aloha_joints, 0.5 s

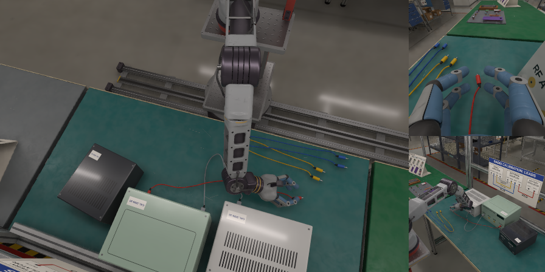R joints -14 79 70 -104 -64 126, 768 377 62, -18 85 -49, 98 21 0, 26, tips 18 -21 146, 18 21 146, -18 21 146, -18 -21 146. Torso joints 564. Base. Camera 1059 192 1092, -37 -17 -91, -31 95 -6
[-0.252, 1.379, 1.215, -1.824, -1.116, 2.192, 0.21, 0.018, -0.021, 0.146, 0.018, 0.021, 0.146, -0.018, 0.021, 0.146, -0.018, -0.021, 0.146, 0.564, 0.000, 0.000, 0.000]

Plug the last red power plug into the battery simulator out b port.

[-0.268, 1.387, 1.205, -1.811, -1.110, 2.191, 0.21, 0.018, -0.021, 0.146, 0.018, 0.021, 0.146, -0.018, 0.021, 0.146, -0.018, -0.021, 0.146, 0.564, 0.000, 0.000, 0.000]
